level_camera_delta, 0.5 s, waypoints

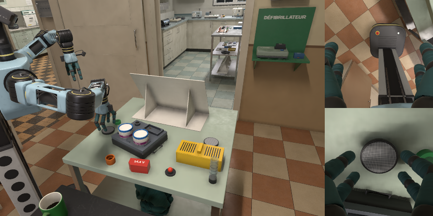R -325 586 939, 0 100 0, 36 0 93, 63, tips 18 -41 131, 19 38 131, -19 39 131, -19 -39 131. L -535 384 1176, 0 100 0, 58 0 -82, 112, tips 19 66 131, 19 -66 131, -19 -66 131, -19 66 131. Base. Camera 632, -2 47 88, 100 5 0

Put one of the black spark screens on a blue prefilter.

R500529499501499500512t500495500i500507500m500507500r500493500 L500500500500500500500 B500500500
